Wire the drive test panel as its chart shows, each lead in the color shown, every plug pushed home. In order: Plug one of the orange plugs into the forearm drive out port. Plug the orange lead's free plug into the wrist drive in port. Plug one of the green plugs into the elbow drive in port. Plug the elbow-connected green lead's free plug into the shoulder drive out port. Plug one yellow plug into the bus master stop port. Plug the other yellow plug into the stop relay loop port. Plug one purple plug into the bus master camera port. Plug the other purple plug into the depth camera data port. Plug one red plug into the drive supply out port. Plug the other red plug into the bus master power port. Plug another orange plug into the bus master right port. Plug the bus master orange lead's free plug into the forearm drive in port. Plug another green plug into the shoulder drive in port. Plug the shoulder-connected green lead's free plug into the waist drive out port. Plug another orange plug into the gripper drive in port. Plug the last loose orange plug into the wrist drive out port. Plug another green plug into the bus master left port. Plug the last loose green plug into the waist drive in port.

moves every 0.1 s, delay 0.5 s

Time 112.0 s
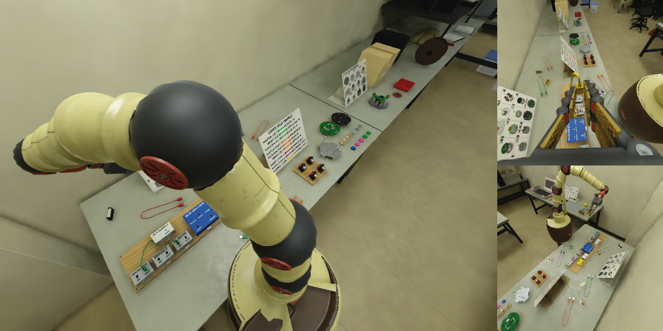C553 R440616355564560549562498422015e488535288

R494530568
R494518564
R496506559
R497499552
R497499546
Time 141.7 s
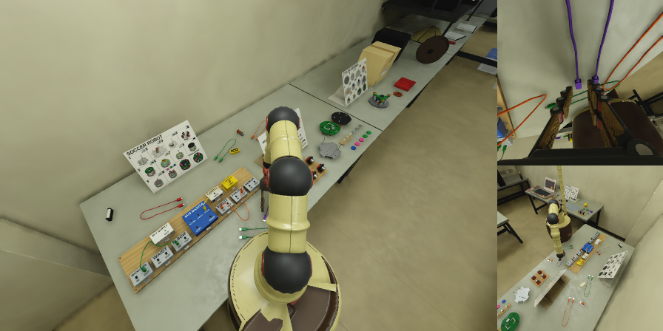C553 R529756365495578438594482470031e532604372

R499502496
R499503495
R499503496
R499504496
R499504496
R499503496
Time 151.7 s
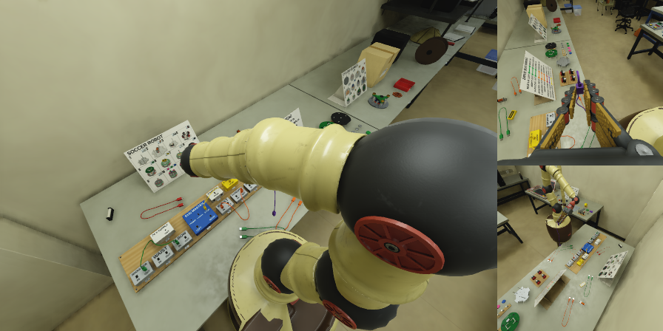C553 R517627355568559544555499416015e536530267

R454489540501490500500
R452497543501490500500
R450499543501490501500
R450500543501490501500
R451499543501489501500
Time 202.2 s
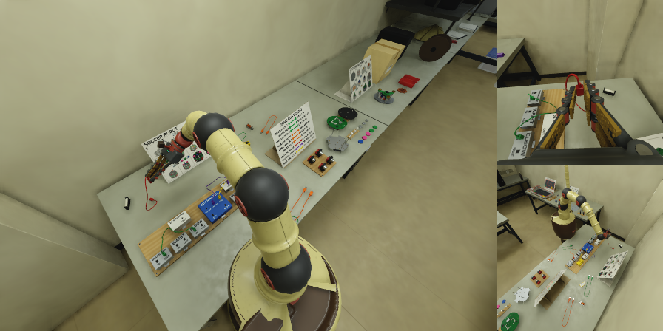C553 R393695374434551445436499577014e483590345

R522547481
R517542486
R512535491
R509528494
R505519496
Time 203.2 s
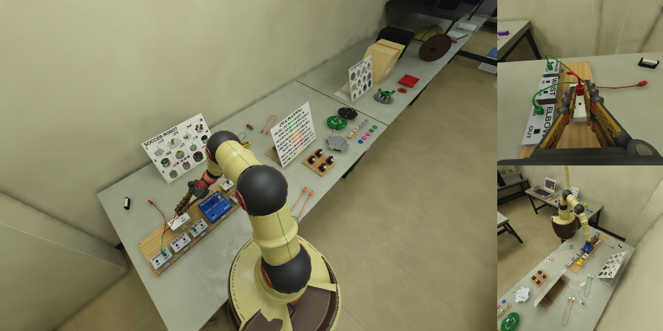C553 R416740354434551444435500576014e486611350

hold
hold
R500498499
R499498499
hold
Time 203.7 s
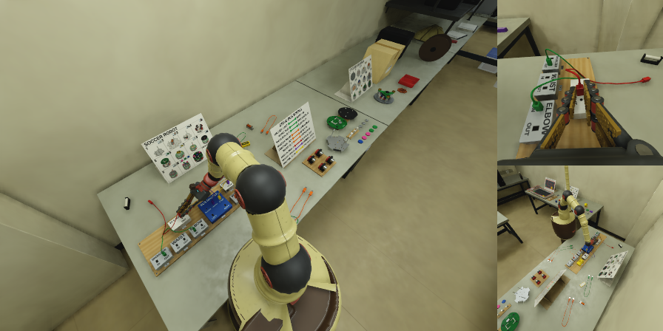C553 R416741354435552445435500576014e486612350

R500499499
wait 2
R502500500
R503502501500501500500
R504503501500502500500
R503503501500502500500
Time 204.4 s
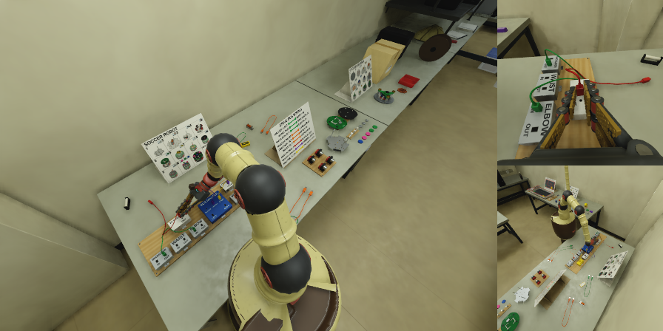C553 R416741354435552445435500576014e485612350

R503503501501502500500
R502503500
R501502499
R499502498
R499502498
R499501498
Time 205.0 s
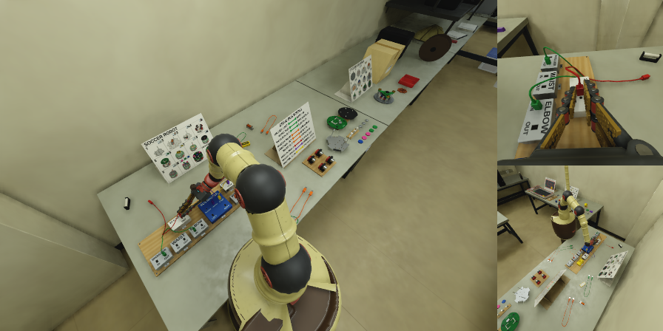C553 R417743355433552446437500578014e486614351

R499501498
R500501499
R501501499
R501502499
R501503499
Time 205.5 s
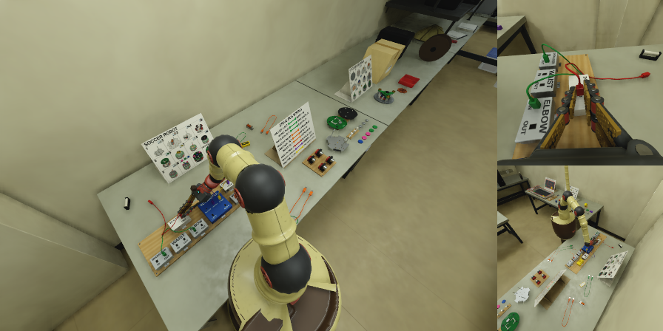C553 R416745355433552447438499578014e486615351

R501503499501500499500
R500504499
R500504498
R500505498501501498500
R500506498502501498500
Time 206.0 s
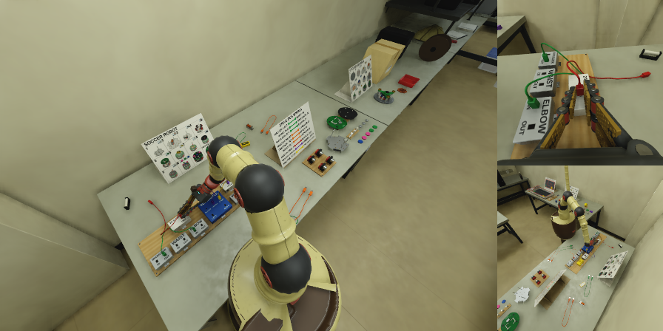C553 R416746355433552447438499578015e486616351

R500507498502500498500
hold
Re501506491
hold
hold
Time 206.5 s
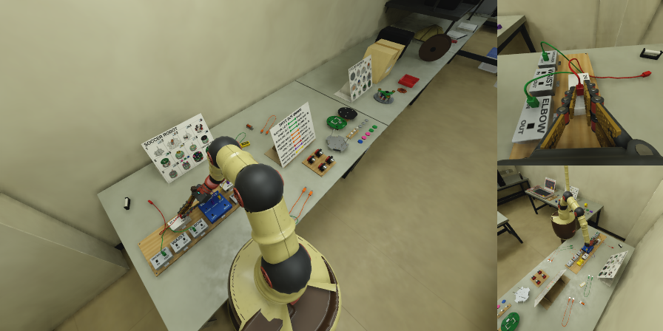C553 R416747355433552448438499578015e485617351

hold
Re499504495
hold
R500501498
R500499498501500499516
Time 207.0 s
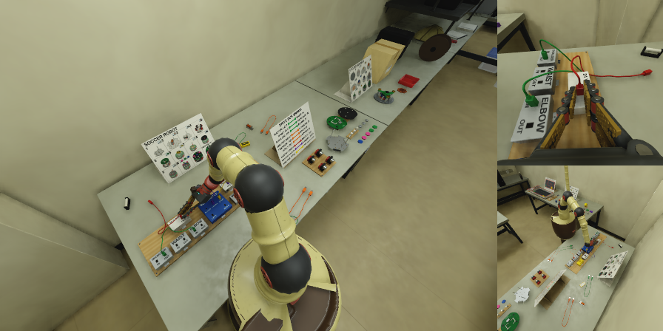C553 R416748355433553447438499578014e485617351

hold
hold
hold
R501497499
hold
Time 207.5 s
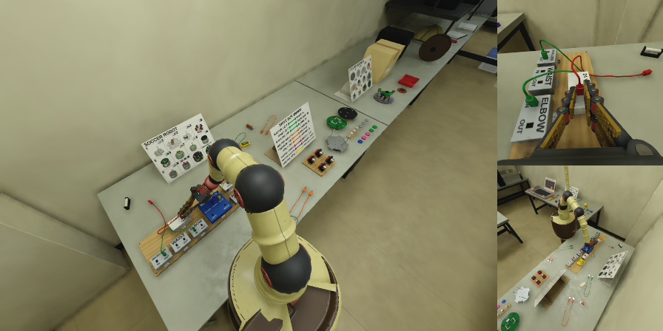C553 R416748355433553448438499578014e485617350

hold
R507492504
R514484510
R519472516503499500500
R520463518506496500500
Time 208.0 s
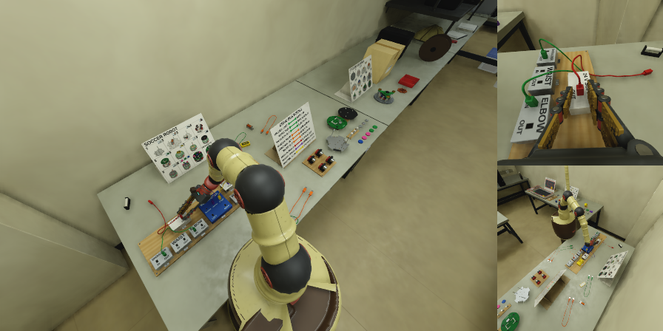C553 R416748354434554448438499578031e486617349

R513454517511492501500
R504451514516488502500e505460483
R490454509520485502500
R478461505522484502500
R468471504522484502500
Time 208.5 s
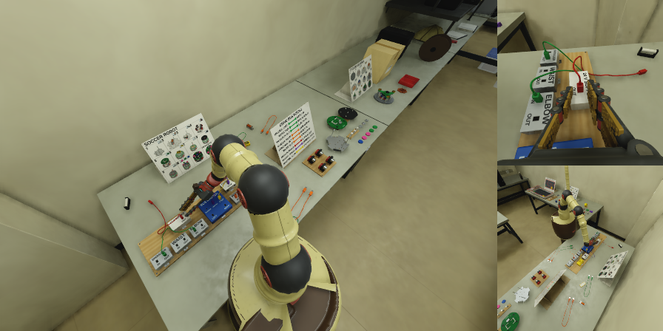C553 R423738360435556449436495577031e491607349

R464480506522484502500
R463487507522484502500
R463491507522485502500
R464493506522485503500
R465495505522485503500
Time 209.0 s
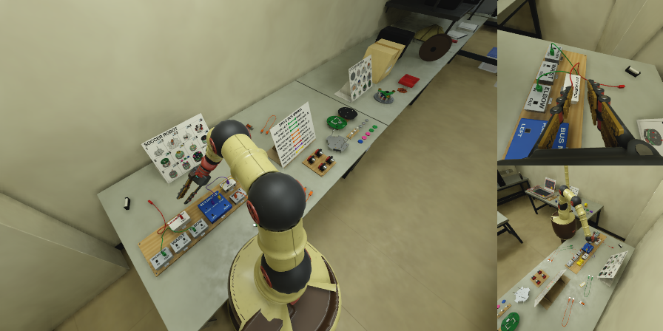C553 R418718366443569455422472556031e490588338

R465498506522485503500
R465500506523485503500
R466503506523485503500
R466505506523485503500
R467511507522485503500
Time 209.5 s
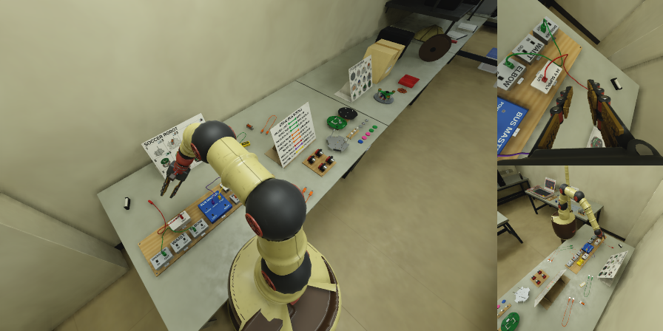C553 R397714369451583472413453513031e481585330

R469516506522485503500
R473524505522485503500
R477529505523485503500
R483537504522486503500
R488541503522486503500
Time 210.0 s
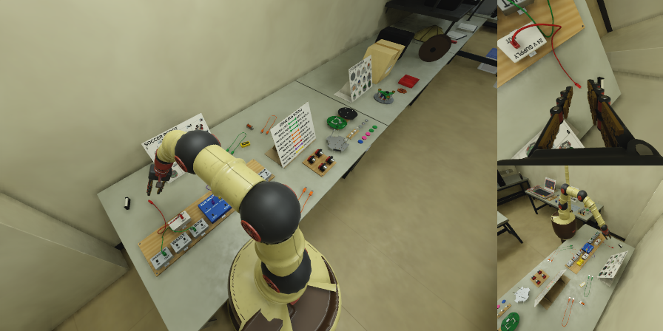C553 R378717373452588493418453468031e472589324

R492544501520487503500
R495543502517489503500
R498540501512492503500
R499535500508495502500
R501526500
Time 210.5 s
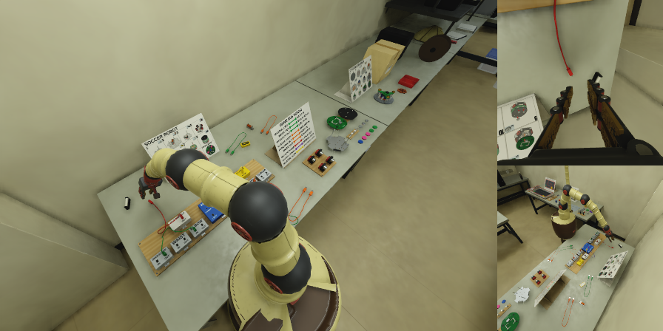C553 R366732376448585511432467435031e466605320

R502517500
R503508500
Re497506503
R503499500
hold
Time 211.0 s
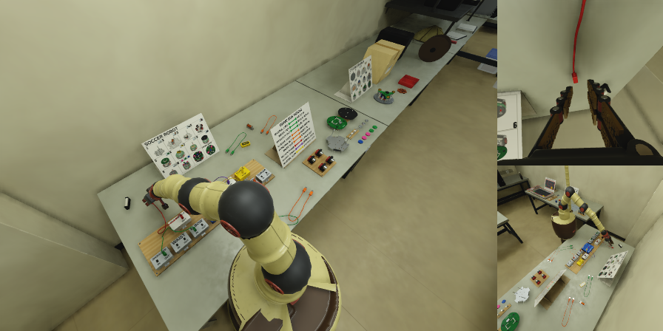C553 R363752376443579522445482419031e468629316

hold
hold
R502498500
R503498500
hold
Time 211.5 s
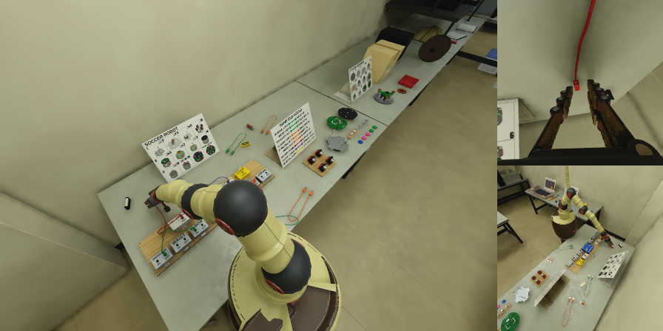C553 R363756376443579522444482419031e468632316

hold
hold
R501499501
R501501501500499500500
R500502502
R500503502
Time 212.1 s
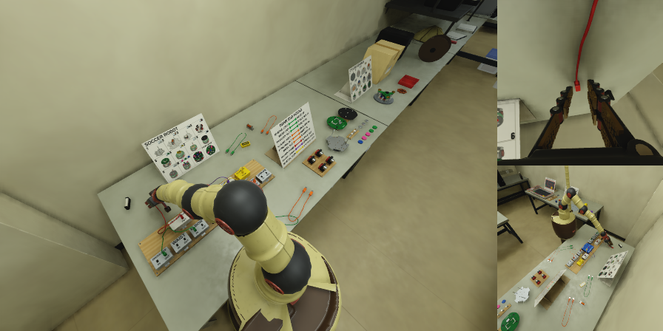C553 R363757376443579522444482419031e469632316

R499502503500499499500
R500502502
R499502503
R500503502
R500503502500499500500
R500503502
